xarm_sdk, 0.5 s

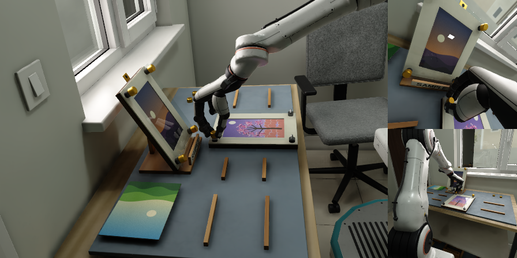R 728 67 68, -1 2 -100, 84 -54 -2, 14, tips 24 50 176, 33 83 177, 9 86 178, -15 61 79, -31 60 72. Base. Camera 647 1109 632, 12 -88 -47, -99 -8 -10
arm.set_servo_cartesian([727.6, 66.6, 68.3, -179.0, -0.8, 57.6])
arm.set_gripper_position(84)
arm.move_thumb(23.9, 50.1, 175.9)
arm.move_index(33.4, 83.5, 176.8)
arm.move_middle(9.1, 86.4, 178.1)
arm.move_ring(-14.7, 61.1, 79.3)
arm.move_little(-31.3, 59.6, 72.1)
base.move(0.0, 0.0, 0.0)

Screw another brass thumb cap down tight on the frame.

arm.set_servo_cartesian([727.4, 66.7, 65.9, -178.9, -0.1, 10.0])
arm.set_gripper_position(1)
arm.move_thumb(21.1, 58.2, 173.8)
arm.move_index(32.9, 81.7, 176.2)
arm.move_middle(8.5, 78.0, 175.0)
arm.move_ring(-14.6, 60.9, 79.3)
arm.move_little(-30.3, 58.9, 72.8)
base.move(0.0, 0.1, 0.0)
